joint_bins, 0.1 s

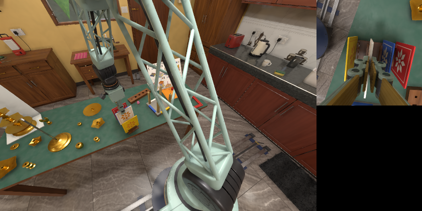R joints -21 31 124 0 24 96, 608 215 971, 1 0 -100, 97 25 1, 3. Torso joints 158. Camera 51 177 1585, 60 -28 -75, -42 -91 0

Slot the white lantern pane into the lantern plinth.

129 122 125 128 137 127 1 128
